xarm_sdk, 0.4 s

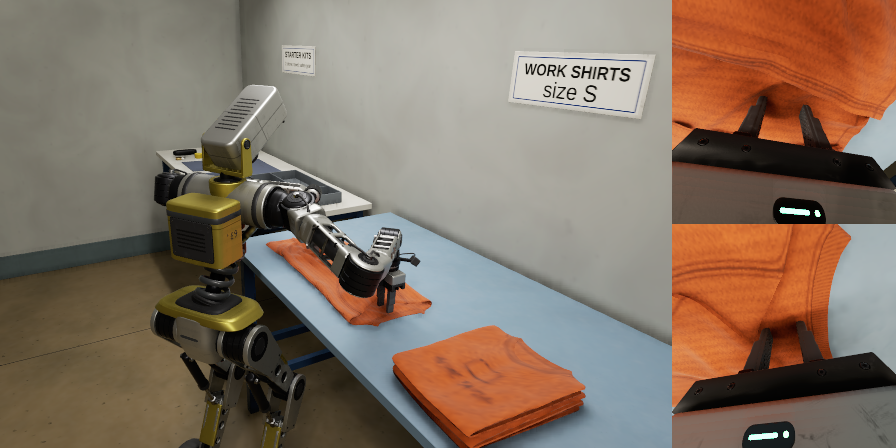R 179 -435 14, 1 0 -100, -57 -82 -1, 35. L 462 -48 15, 0 0 -100, 56 83 0, 46. Base. Camera -1035 -825 724, 85 39 -34, 42 -91 2
right.set_servo_cartesian([179.4, -434.6, 14.3, -179.7, -0.2, -34.6])
right.set_gripper_position(268)
left.set_servo_cartesian([462.2, -47.5, 14.5, 179.9, 0.2, 145.6])
left.set_gripper_position(357)
base.move(0.0, 0.0, 0.0)

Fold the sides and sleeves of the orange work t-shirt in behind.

right.set_servo_cartesian([157.3, -434.1, 11.4, -180.0, 0.2, -34.5])
right.set_gripper_position(267)
left.set_servo_cartesian([440.1, -46.7, 11.5, 179.9, -0.1, 145.6])
